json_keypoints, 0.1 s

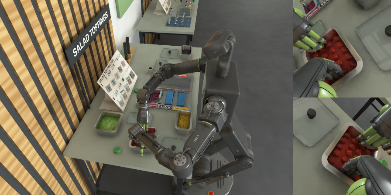R 426 105 914, 2 -32 -95, -7 95 -32, 73, tips 15 5 126, 21 92 126, 4 94 126, -12 95 121, -28 96 107. L 407 308 915, -3 32 -95, -8 94 33, 73, tips 15 -4 125, 21 -92 126, 4 -93 125, -12 -95 121, -28 -96 107. Base. Camera 174 1002 2019, 19 -70 -68, -98 -22 -5
{"right": {"points": [423.2, 142.9, 1028.2, 429.2, 61.0, 929.2, 422.5, 148.8, 899.7], "thumb": [15.0, 5.2, 125.5], "index": [20.5, 92.1, 126.2], "middle": [4.4, 94.2, 125.5], "ring": [-12.2, 95.4, 121.2], "little": [-27.7, 95.7, 106.8]}, "left": {"points": [411.1, 269.0, 1028.4, 403.9, 351.9, 930.2, 411.0, 263.9, 899.7], "thumb": [14.9, -4.3, 125.0], "index": [20.8, -92.0, 125.6], "middle": [3.9, -93.5, 125.4], "ring": [-12.2, -95.4, 121.1], "little": [-27.6, -95.9, 106.6]}, "base": [0.0, 0.0, 0.000]}

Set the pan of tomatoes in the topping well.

{"right": {"points": [423.4, 134.2, 1027.5, 429.7, 49.1, 929.4, 422.5, 143.7, 897.8], "thumb": [14.9, -0.9, 124.6], "index": [20.5, 94.3, 124.8], "middle": [4.3, 93.6, 125.5], "ring": [-12.3, 95.2, 121.3], "little": [-27.8, 96.4, 106.5]}, "left": {"points": [410.8, 277.6, 1028.2, 403.6, 363.6, 930.9, 411.3, 269.3, 898.4], "thumb": [14.9, 1.0, 124.1], "index": [20.7, -94.3, 125.2], "middle": [3.8, -93.9, 125.1], "ring": [-12.2, -95.2, 121.1], "little": [-27.5, -95.4, 106.8]}}
